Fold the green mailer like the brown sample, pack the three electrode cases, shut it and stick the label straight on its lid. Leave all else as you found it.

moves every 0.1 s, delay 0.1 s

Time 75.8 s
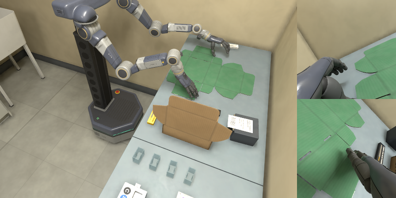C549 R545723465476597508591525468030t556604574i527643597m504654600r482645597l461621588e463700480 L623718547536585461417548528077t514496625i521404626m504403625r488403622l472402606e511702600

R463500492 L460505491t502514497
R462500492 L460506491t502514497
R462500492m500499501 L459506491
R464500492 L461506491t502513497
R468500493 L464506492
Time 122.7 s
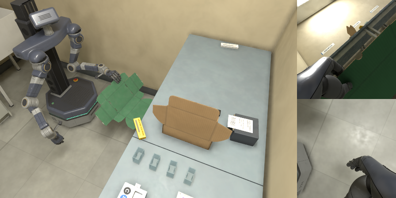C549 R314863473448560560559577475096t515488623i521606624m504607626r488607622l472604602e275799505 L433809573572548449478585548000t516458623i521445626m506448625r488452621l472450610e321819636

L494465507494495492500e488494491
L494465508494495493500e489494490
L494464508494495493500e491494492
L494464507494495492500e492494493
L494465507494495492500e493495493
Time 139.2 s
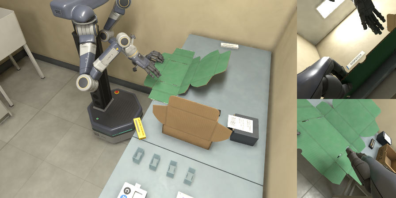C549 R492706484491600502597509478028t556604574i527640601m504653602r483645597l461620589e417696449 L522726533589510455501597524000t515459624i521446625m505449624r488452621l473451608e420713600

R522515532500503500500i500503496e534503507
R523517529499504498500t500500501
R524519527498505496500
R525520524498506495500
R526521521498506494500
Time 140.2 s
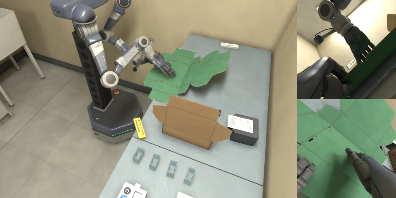C549 R518728508503600498592497461029t557603575i526640601m504653602r483645597l461620589e444701462 L522726534589510455501597524000t515459624i521446625m505449624r488452621l473451608e420713600

R497515501499500497500t499500500
R497515501499500498500
R496518501499500499500i500502497
R497517501i500497503r500499502
Ri500496503m500496505r500499502 Lt500468483i498525486m500506497
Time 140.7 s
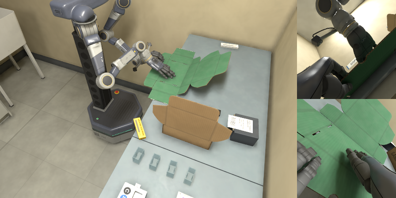C549 R518734509512599495591487461033t555604575i526645595m504658596r482647594l461620588e437705463 L522726534589510455501597524000t515459624i521446625m505449624r488452621l473451608e420713600

R498510500i501496504m500493509 Lt500484494i499514494m500503499r500501500
Ri501496504r500497504 Lt500501500i500500499m501500500r500499500
Ri501496503m501492510 Lt500502500i500499500m500498500r500498500l500498500
Ri501497501m501493509 Lt499503500i500498500m500497500r500497500l500497500
Ri501495503m501492509 Lt499503500i500497500m500496500r500496500l500495500
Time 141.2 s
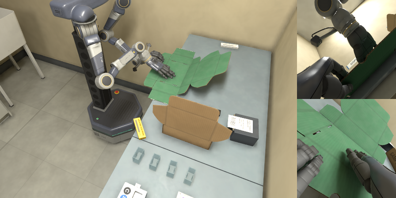C549 R518735509514599494591485461033t555604575i526645595m504658597r482647595l461621588e436705464 L522726534589510455501597524001t516462624i521444626m505447625r488451621l473450608e420713600

Ri502497501m501490512 Lt500508500i500492499m500491500r500489500l498488501
Ri502499499m500489513r500496504 Lt500515500i500484499m500486500r500478501l499480501
Ri501498501m500490512r500496505 Li500487500m499485500r500482500
Rm500487514r500495506 Lt500509500l501489500
Ri500498503m500486515r500493508 Lr500496500l501495500
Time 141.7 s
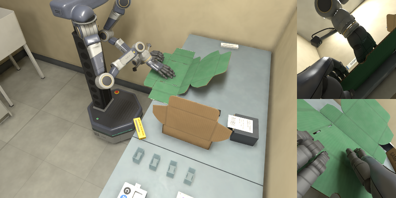C549 R518735509513599494591485461033t555604575i528645592m504658596r482648594l461621588e437705464 L522726534589511455501597524032t515476624i521429625m505431625r488429622l472429609e420713600

Ri500498504m501485516r500494506
Ri500498504m501486515r500494507 Ll500498500
Rm501486515r500493508
Ri500497504m501485516r500492508
R497510501i499497504m501484516 L503500512
Ri499497504m500483517r500492508 L508500530
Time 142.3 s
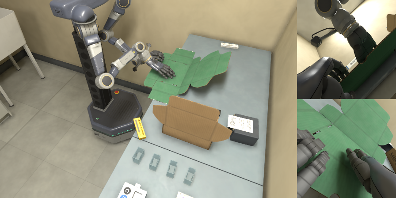C549 R518735509514599494591485461032t555604575i528644595m504657598r482646596l461621588e437705464 L522726534589511455501597524036t515479624i521428625m504428625r488427622l472425609e420713600

Ri499497504r500492508l500499500 L510500540
Ri499497504m501483517r500492508 L510500543
Ri499497504m501482517l499502497 L510500543
Ri499497505m501481518l499504495 L510500543e498499501
L510500542
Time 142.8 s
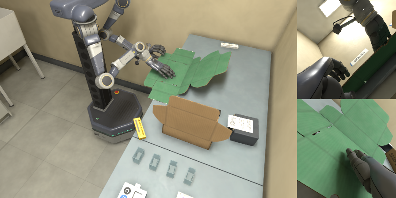C549 R518734509515599493591484462031t555604575i527643596m504656599r482645597l461619590e437705463 L526727554589511455501597524036t515479624i521428625m504428625r488427622l472425609e418712605

Ri500497503m501481518 L512500542
Ri499495506m501480518r501493508 L515495540
Ri500498502m502480518 L517488538
Rm502480518 L516481535
L515476531
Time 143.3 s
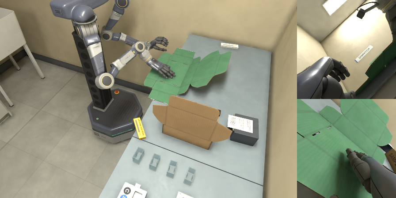C549 R518734509515599493591484462030t555604575i527643598m504654601r482644599l461620589e436705463 L532724578589511455501597524036t515479624i521428625m504428625r488427622l472425609e421713606

Rm502480518 L511481522
Ri499499500r501494506 L505491509
Ri499499500
Ri499499499r501495505
Ri499499499m502479518
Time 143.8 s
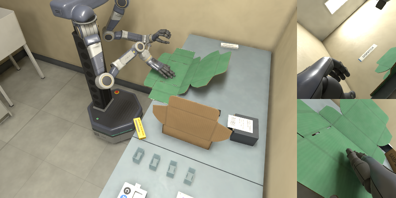C549 R518734509515599493591483461030t555604575i527642599m504654601r482644599l461620588e436705463 L537716587589511455501597524036t515479624i521428625m504428625r488427622l472425609e423714606

Ri499499498
Rm502479519r501496505 L500501500
Ri500500497
Ri500502497r500496505 L500501500
Ri500504495
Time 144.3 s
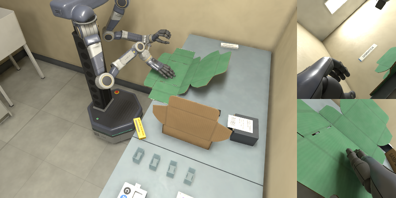C549 R518734509515599493591484461030t555604575i526642596m505655600r483645598l460621588e437705463 L536717587589511455501597524036t515479624i521428625m504428625r488427622l472425609e423714606

Ri500501501m501478520r500496504
Ri500500502
Rr500495505 L505498499499500500500t500501500i500499500m500499500l500499500
Ri500498502r500496503 L522490496494498503500
Rm501478519 L538482493488497505500
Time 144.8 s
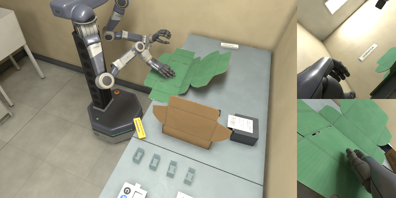C549 R518734509515599493591484461031t555604575i527645595m505655601r483644599l460621588e437705464 L537716587589510455501597523036t515479624i521428625m504428625r488427622l472425609e423715606

Ri500499501r500497502 L544478490486497506500
Rm501477519r500497502 L544478487486497507500t500501500i500499500m500499500r499498500l500499500
Rm501477519r500498501 L543478483486498508500
Rm501476519r499499500 L542478481486499510500
Rr499500498 L542479480485500511500
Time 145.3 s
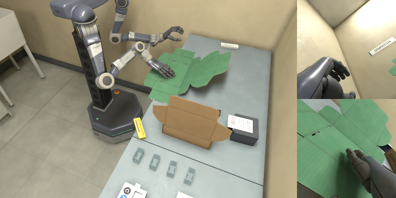C549 R518734508515599493591483461030t555604575i526643597m505654601r483644599l460621588e437705464 L561705582590509457489599498039t515480624i521426625m504426625r487425622l472424609e438721605

Rm501476520r499501497 L542480478485501512500t500501500i500499500m500499500l500499500
Rr499501496 L540483474486503515500
Ri500499501r499502495 L538484470487506517500t500502500i500498500m500498500r500498500l500498500
Rm501475521r499502495l500499500 L535486467488507518500
Rr500501498 L533489464490508520500t500502500i500498500m500498500l500498500
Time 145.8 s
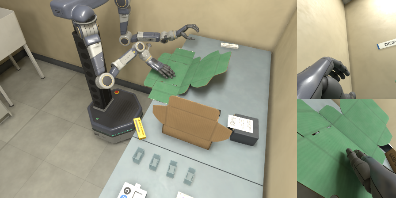C549 R518734509515599493591484461031t555604575i526644596m504655600r482645595l460621588e437705464 L586694567583520447461587471042t515481624i521425625m504425625r487424622l472422609e463723603

Ri500499502m501474522r501498503l500502497 L529493461491509522500
Rr501498504l499504495 L527495463492509522500t500502500i500498500m500498500r500498500l500498500
Ri501499502m501473522r501498504 L523500463494511524500e553483517
Rm501473523r500500501 L520504464496512527500t500502500i500498500m500498500l500498500e554477517
Ri501499501r500499502 L516506467497512528500e552473515
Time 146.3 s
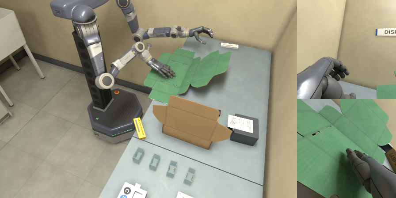C549 R518734509515599493591484461031t555604575i526644596m504655600r482645597l461620589e436705464 L600692548562537431427561468046t515483624i521422625m504422625r487422622l472420609e484718608

Ri501500500m501472523r500499501 L513508472497512528500t500502500i500498500m500498500r500498500l500498500e548470512
L510509479496511528500e542468509
Rm501471523 L508508486495510528500t500503500i500498500m500498500r500497500l500498500
L506507492493510527500
L505505496490509526500t500503500i500498500m500498500r501498500l500498500
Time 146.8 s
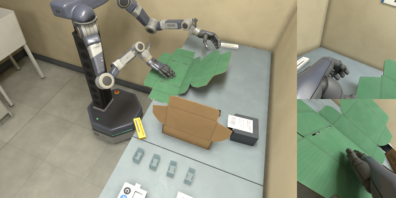C549 R518734509515599493591484461031t555604575i527644596m504655600r482645597l460620589e436705464 L606697534520552417402512484051t515486624i521420625m504420625r487419622l472417609e509702614

Rr500499501 L504503499487508525500
Ri500499500 L503502499484508524500i500498500m500498500r500498500l501499500
Rm501471523r500499502 L502501500481506522500
L501500500479505521500t500502500i500498500m500498500r500498500l500499500
Ri499498502 L501501500478504520500
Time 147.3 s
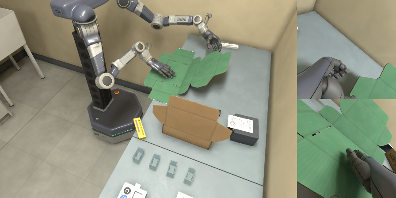C549 R519734509515599493591483461030t555604575i527644596m504654601r482645597l460620588e436705464 L607698533486527405406465504056t515489624i521418625m504417625r487417622l473415609e517693611

Ri499500501r501500500 L501501499477502518500l500499500
Ri499499502r501499501 L501502499476501517500l500499500
Ri500500501 L501503498477501516500
Rm501470523r501500500 L500501497485500510500
Ri500500499
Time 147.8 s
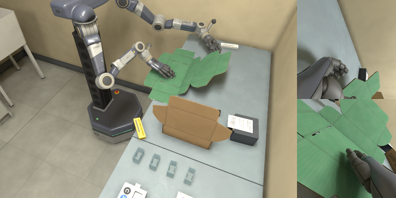C549 R518734509515599493591483461030t555604575i527644597m504654601r482645598l460621588e436705464 L607697532480476405423443530059t514490624i521416625m504416625r488416622l472413609e519691603

Rr500499500
Rr500499500
L499500499t501496500i500504500m500503500r500503500l500503500
L496500491t501495500i500503500m500501500r500505500l500505500
L491500481500501500500t501484499i499508500m500504500r500506500l500506500
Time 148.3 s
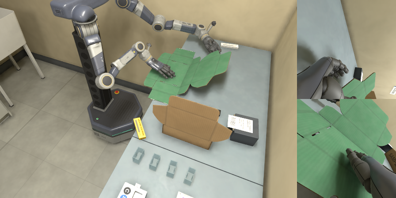C549 R519734509515599493591483461030t555604575i527643598m504654601r483644597l460621588e436705464 L607697532482471406425443532058t515490624i521417625m504416625r488416622l472414610e519691602

Ri500501498 L489499475t500496500i500505500m500505500r500505500
Ri500501498 L489499475t500497500i500505500r500505500l500504500
Ri500501497 L489499476i500503500m500505500r500504500l500504500
Ri500501497 L488499478500501498500i500501500m500499500r500501500l500502500
Ri500502496 L484489491499507491500t500494499i500503499m500501500e501500500
